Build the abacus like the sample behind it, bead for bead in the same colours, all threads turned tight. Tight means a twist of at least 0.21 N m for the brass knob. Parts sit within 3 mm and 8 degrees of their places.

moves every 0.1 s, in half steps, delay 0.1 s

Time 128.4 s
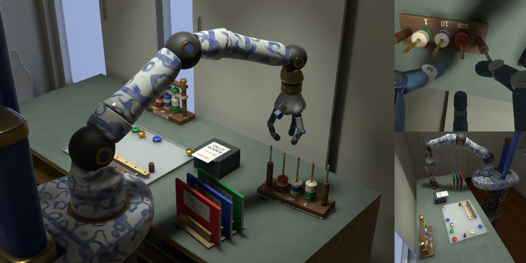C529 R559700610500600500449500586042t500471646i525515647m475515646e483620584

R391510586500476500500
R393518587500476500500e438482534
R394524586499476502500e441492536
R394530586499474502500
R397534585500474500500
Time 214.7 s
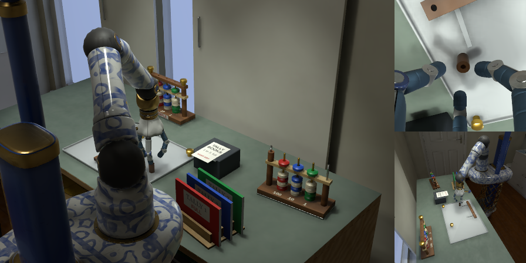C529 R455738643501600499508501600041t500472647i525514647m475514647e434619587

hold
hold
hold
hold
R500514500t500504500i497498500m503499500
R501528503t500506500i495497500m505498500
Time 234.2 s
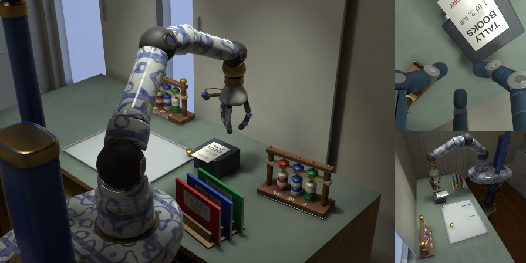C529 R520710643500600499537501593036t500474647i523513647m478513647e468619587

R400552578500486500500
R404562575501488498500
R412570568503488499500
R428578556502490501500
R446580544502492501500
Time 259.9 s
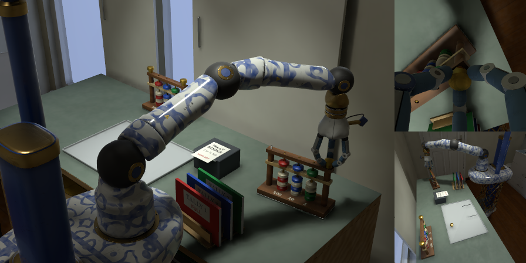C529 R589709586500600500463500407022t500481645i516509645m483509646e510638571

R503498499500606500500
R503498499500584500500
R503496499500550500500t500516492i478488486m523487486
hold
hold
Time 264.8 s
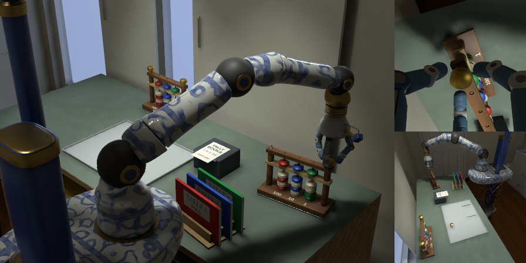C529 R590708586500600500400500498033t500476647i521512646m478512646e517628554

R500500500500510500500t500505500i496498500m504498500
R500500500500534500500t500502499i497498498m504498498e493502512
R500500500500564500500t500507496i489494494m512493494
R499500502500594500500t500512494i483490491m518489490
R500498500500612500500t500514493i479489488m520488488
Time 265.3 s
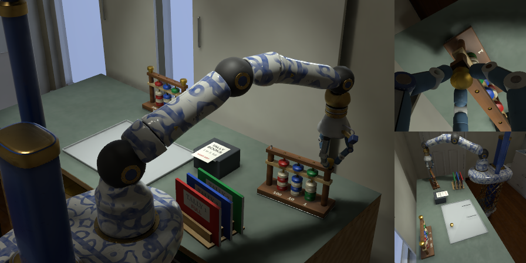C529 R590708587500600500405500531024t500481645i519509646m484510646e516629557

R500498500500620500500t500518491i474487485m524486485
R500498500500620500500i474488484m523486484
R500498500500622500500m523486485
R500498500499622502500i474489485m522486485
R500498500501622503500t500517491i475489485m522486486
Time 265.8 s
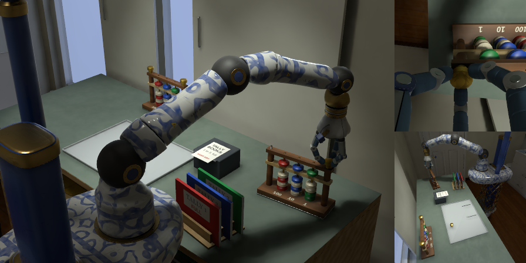C529 R590708586500600500481500598022t500482645i519508645m485509645e514630560

R502498501502622501500e492510519
R502498501500622500500
R501498503500622500500i475490486m521487486
R500498500500622500500
R500498500500622500500
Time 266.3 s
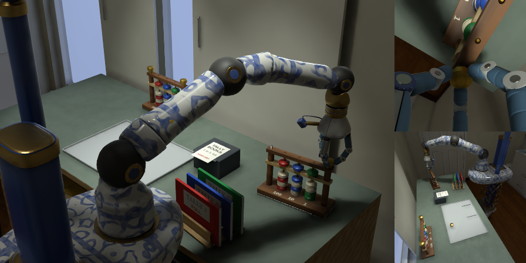C529 R590708586500600500571500570022t500481645i518508645m485509645e513631564

R502498501500622500500
R502498501502620501500
R502498501502622501500
R503498499500622500500
R503498499500622500500e493514517
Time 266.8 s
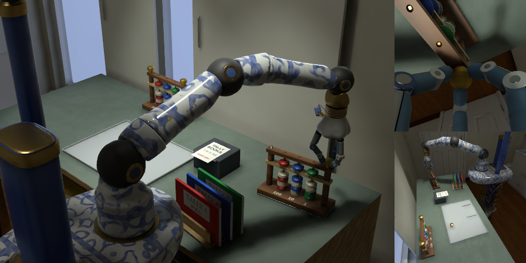C529 R589708587500600500595501470022t500481645i518508645m484509645e511633567

R503498499500622500500
R503498499500622500500t500517492i477490487m521488487
R503498499500622500500
R504498497500624500500
R504498497500622500500
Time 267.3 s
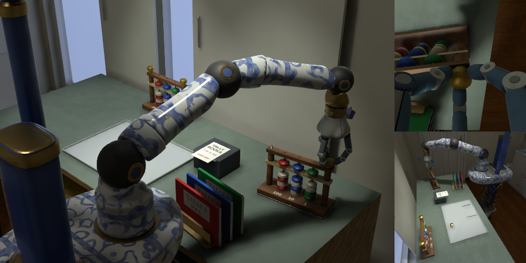C529 R589708587500600500507500400022t500481645i517509645m484508646e510637570

R504498497500624500500t500516492i479489488m522489487
R504498497500620500500t500515492
R504498497500604500500i480489488e496514511
R504498497500584500500m521489487
R504498497498550499500t500513493
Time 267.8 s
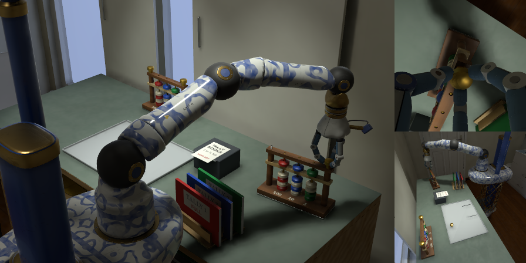C529 R589709587500600500419500441022t500482645i518509646m484510646e509639573

hold
hold
hold
R500500500500500500500
Rt500514493i479488487m521487487
hold
hold
R500500500500500500500
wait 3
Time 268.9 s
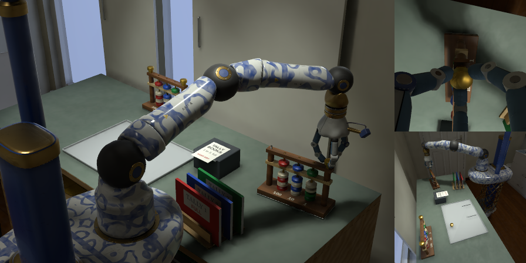C529 R589709587500600500411500455022t500482645i518509646m484510646e509640573

R503498499500496500500t500510495i484492492m515492492
R504498497500490500500t500503499i495498498m505497498
R504498497501464498500t500499500i501500500m499500500
R503498499501434498500t500498500m499500500
R501498498500406500500t500498500i502499500m500501500
R501500498500388500500t500497500i502501500m500502499
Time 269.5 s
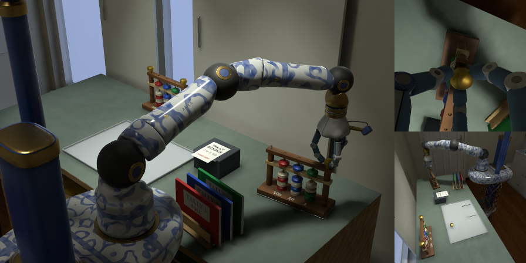C529 R590708587500600500430500428026t500481645i519510646m481510647e510638572

R500500500500378500500t500495500i504503500m497504499
R500500500501378498500t500494500m496504499e500492496
R500498500501376498500t500495501m495503500
R498498499498376499500i502502501m497501501
R498498499498378499500t500498501
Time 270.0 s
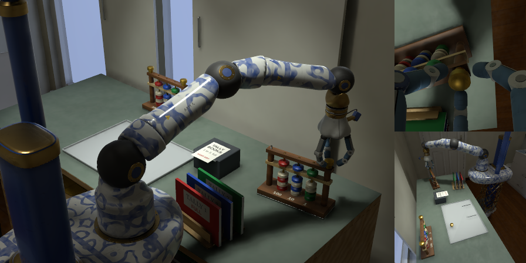C529 R590708587500600500520500402037t500474646i523513646m477514646e510636570

R500500500500378500500
R500500500500378500500
R500500500500378500500
R500498500500376500500e503494490
R500498500500378500500
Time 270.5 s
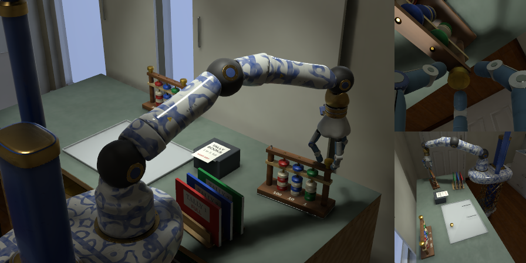C529 R590708587500600500596500473040t500473646i524514647m475514647e511633567

R500500500500378500500
R500500500500376500500
R498498499500378500500
R500498500500378500500
R500500500501378498500
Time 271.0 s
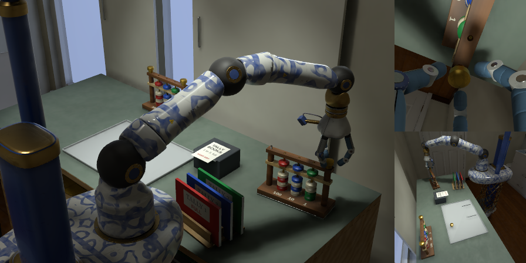C529 R590708587500600500568500574040t500473646i524514647m475514647e513631563

R500500500501378498500e503492490
R498498499500376500500
R500498500500376500500
R500500500500378500500
R500500500501378498500
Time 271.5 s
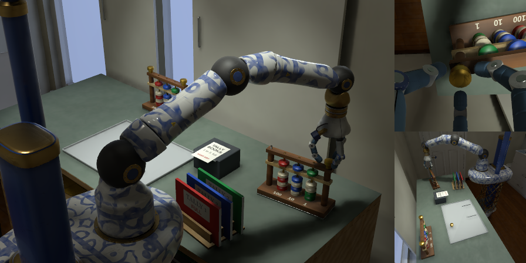C529 R590708587500600500455500589040t500473646i524514647m475514647e515629559

R499500502499378497500
R500500500498382499500
R498498499500396500500e505498491
R498498499500416500500
R500498500500450500500
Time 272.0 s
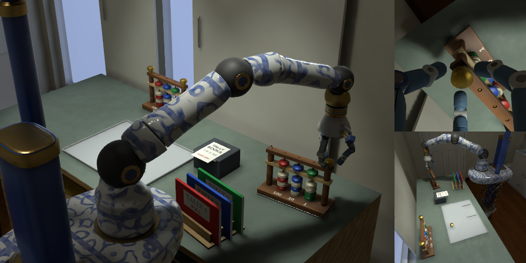C529 R590708587500600500400500509040t500473646i524514647m475514647e516628556

R500500500500480500500
hold
hold
R500500500500504500500t500502500i497498500m502498500
R501500498500506500500t500505500i495497500m504497500
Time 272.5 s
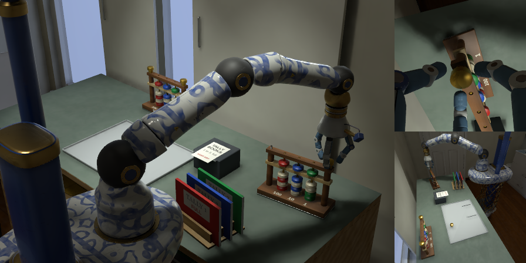C529 R590708587500600500400500494040t500473646i524514647m475514647e516628555

R498500499500506500500m504497500
R498500499500510500500t500505500i495497500m505498500
R500500500500532500500t500505500i496498500m505498500
R501500498500560500500m505498500
R500500500500586500500t500505498i491495496m508495497
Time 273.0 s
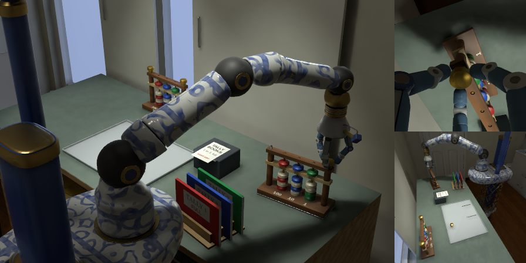C529 R590708586500600500401500512026t500480647i519511647m481511647e516628556

R500498500500602500500t500512494i482490490m516490491
R500500500500610500500t500514492i479489487m518488488
R502498501500612500500t500511494i482491490m515490491
R502498501500614500500t500510495i483492491m513490492
R502498501500614500500t500512495i481492490m515489491e492508519
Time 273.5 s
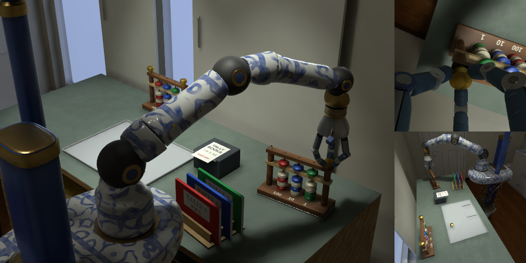C529 R590709586500600500450500587022t500481645i518508646m484510646e514629559

R500498500500612500500t500514493i479491488m516488489
R502498501500612500500m517488489
R502498501502612501500
R503496499502610501500i479491488
R503496499500596500500t500515493i478491488
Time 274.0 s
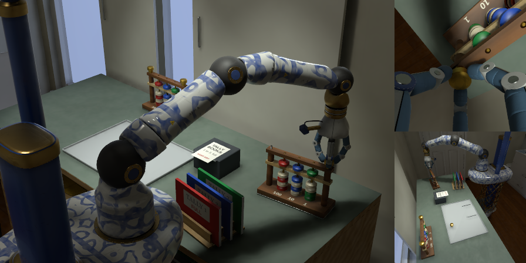C529 R589709586500600500538500593022t500481645i517508646m484510646e513630562

R502498501500582500500
R503498499500570500500e496508511
R503498499500564500500
R502498501500562500500
R503500499500562500500
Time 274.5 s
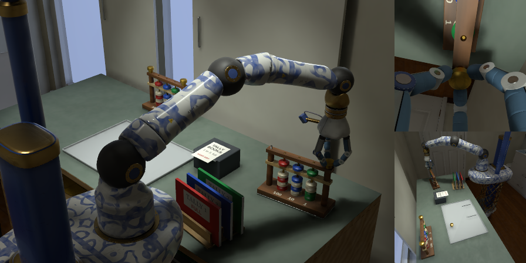C529 R589709587500600500590500544022t500481646i517508646m484509646e512632565

R501502498500562500500
R501504498500560500500
R503504499500560500500
R503506499500560500500
R503506499500562500500
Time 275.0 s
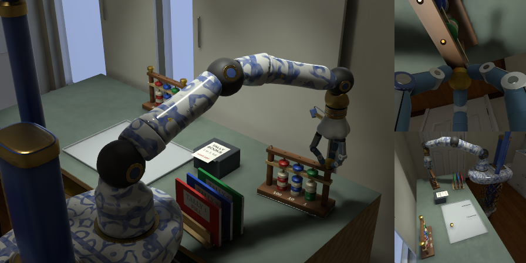C529 R589709586500600500599500486022t500481646i517508646m484509646e512633567

R502506501500562500500
R502506501500560500500
R503506499500560500500e495512513
R503506499500560500500t500515492i479492488m517487489
R502506501500562500500
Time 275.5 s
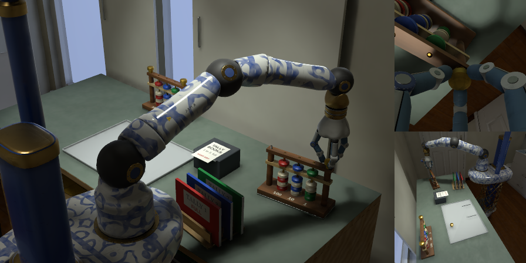C529 R589709586500600500580500441022t500481646i517508646m484509645e511635568

R503506499500562500500
R503506499500558500500t500517492i478491488m519486488
R502506501500544500500t500518491i476490486m521485486
R502500501500488500500t500519490
Ri475490485
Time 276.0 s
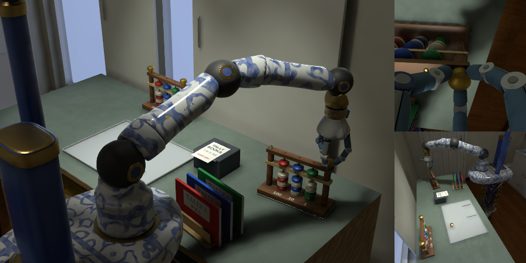C529 R589709586500600500542500409022t500481645i516508646m484510645e510636570

hold
R500500500500500500500i477489486m523486485
hold
R500502500500502500500
R500504500500506500500
R500508500500510500500
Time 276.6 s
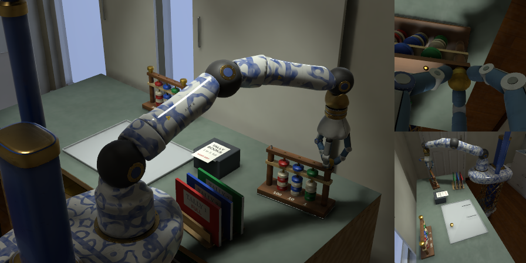C529 R590709587500600500552500415022t500481645i515509645m482509645e510636569

R500512500500520500500
R500514500500528500500t500519490i476488485m524485484
R500514500500530500500
R502514501500532500500t500520490i474489484
R502512501499532502500t500520489i473489483m522482484
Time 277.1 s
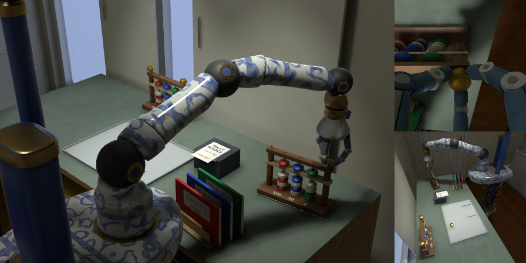C529 R589709586501600500537500407021t500481645i517507645m484510645e510636570

R502512501501530503500t500521489i472490483m522481484
R502512501501522503500i472491484m522480484
R500512500500516500500i472493484m522479483
R502512501500512500500
R502512501500512500500t500521488i471494483m521477483
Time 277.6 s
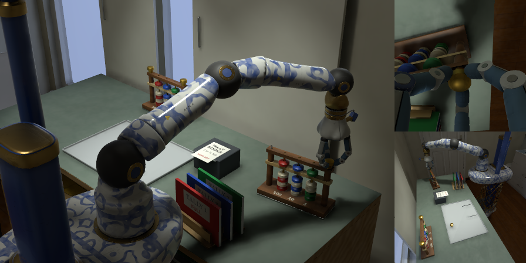C529 R589710586500600500517500401021t500481645i517505645m485512644e510636570

R502512501499512502500
R502512501500512500500i470495484m520476483
R502512501500512500500t500522488i470495483m521475482
R500510500500512500500i469495483
R500510500501512503500m522475481
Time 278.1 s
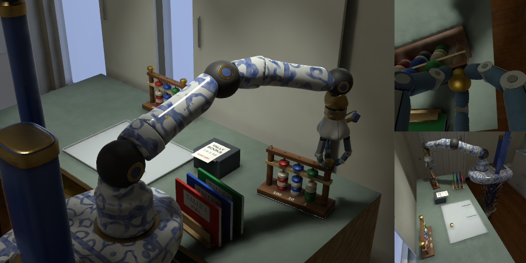C529 R590710586501600500507500400021t500481645i517505644m485512644e510637571

R500510500502512501500t500523487i469495483m522475481
R500510500500512500500i469496483m522474481
R500510500500514500500
R500510500499520502500
R500510500499526502500
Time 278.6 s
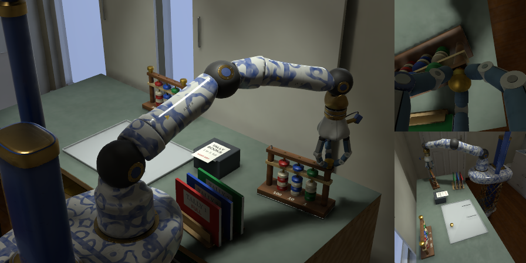C529 R590710586501600500498500400021t500482645i516505644m484511645e510637571

R500510500500522500500i469497483m522473480
R500510500502516501500
R500510500502514501500i469498483m521473480
R502500501500498500500
Ri469499484
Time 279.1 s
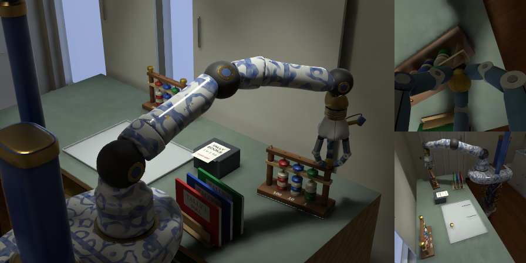C529 R590710586500600501482501402021t500482645i516506644m484511645e510637571

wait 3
Rt500516492i478497489m518480487
R500500500t500505498i493499498m505494498
R500498500t500499500i501500500m500501500
R500498500t500499500m499501500
R500498500t500498499i501501499m499500499
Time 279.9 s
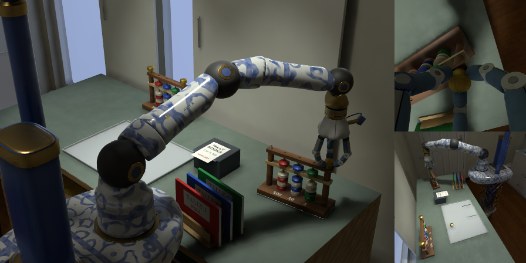C529 R590709587501600500486500401025t500480645i517508645m481512646e510637571

R500494500t500498500i501501500m499500500
R498474499t500493500i507505500m495502500
R495452502500496500500t500490501i510507501m491505500
R474440518500484500500t500491501m492504500
R448442537500468500500m495503501
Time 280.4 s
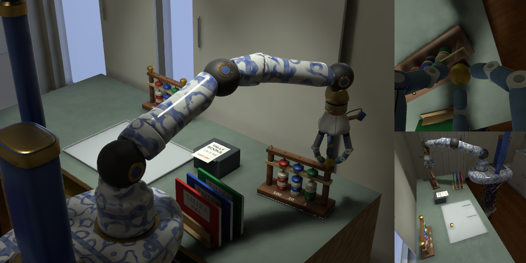C529 R589703587501600500487500401041t500472645i524513646m475515646e508632571

R415464559500454500500t500497501
R396486573498444499500m500500501
R389496578497436501500e409456537
R386496579499430502500e414462528
R387498577499424502500
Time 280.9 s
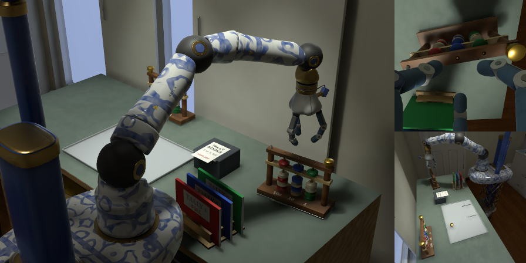C529 R568696602501600500528500404048t500468646i528516646m472516647e490621578

R388500576500420500500
R391508575500418500500
R392516576499416502500
R396526573497416501500
R400534571499418502500
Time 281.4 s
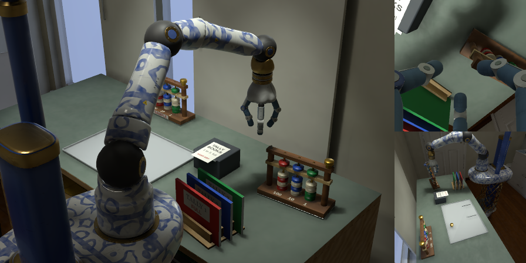C529 R537698624501600500588499453048t500468646i528516646m472516647e470613581

R401540569500418500500
R402542567500418500500e463512518
R398544570500418500500
R397546571501418503500
R399550572501420503500
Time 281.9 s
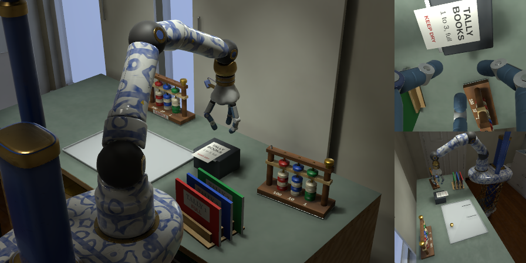C529 R511709643501600500597499526048t500468646i528516646m472516647e461616586

R399554572500424500500
R400562571500430500500
R404570566502438501500
R415574559502448501500
R430570548502458501500
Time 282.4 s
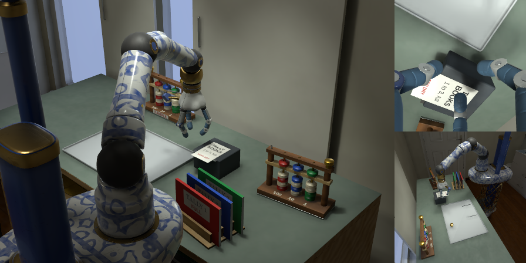C529 R488723659500600499566500575048t500468646i528516646m472516647e456626593

R452560533502472501500
R473546520502484501500
R489524508
R496508503
hold
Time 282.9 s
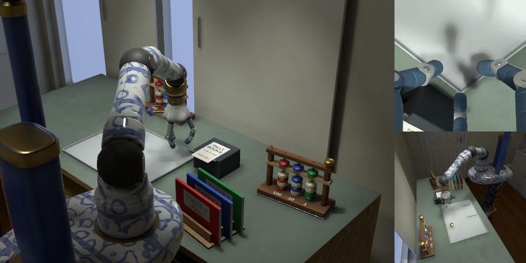C529 R477737667500600500547500588048t500468646i528516646m472516647e453637598

hold
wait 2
B500504500
B500512500
B500522499
B500530499
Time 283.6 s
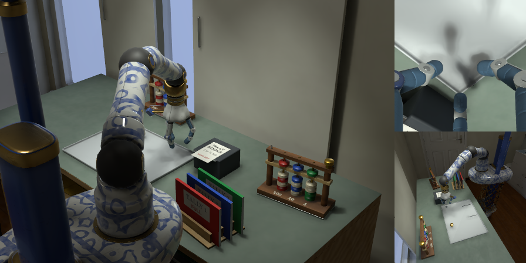C529 R475737669500600500547500588048t500468646i528516646m472516647e450637601

B500536499
B500541499
B500545499
B500548499
B501548499
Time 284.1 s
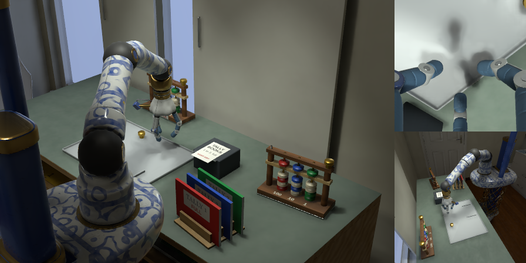C529 R461737683500600500548500588048t500468646i528516646m472516647e435637616

B501545499
B500542499
B500537499
B500530500
B500522500
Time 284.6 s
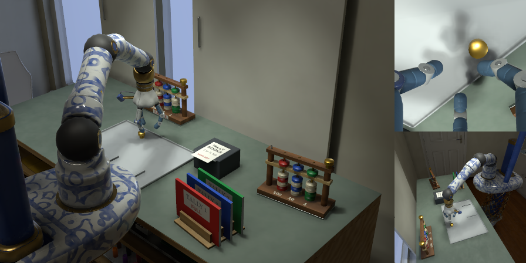C529 R445737699500600500548500588048t500468646i528516646m472516647e421637631

B500514499
hold
hold
hold
hold
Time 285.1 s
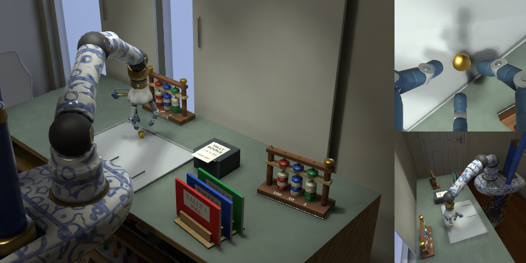C529 R443737702500600500548500588048t500468646i528516646m472516647e419637633

hold
hold
R497512501
R495522504
R495520504
